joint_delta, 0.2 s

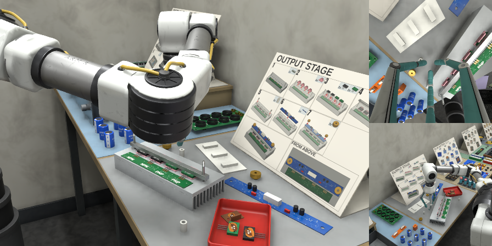R joints 70 65 -56 115 -98 102 37, 460 -267 848, 3 1 -100, -99 -16 -3, 26, tips 0 -18 199, 17 9 199, -17 10 199. Torso joints 250. Base. Camera -58 -1003 1246, 55 75 -36, 80 -59 0

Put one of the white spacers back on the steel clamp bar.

R497440479444468501497501t500499500i500501500m501500500 B500500500
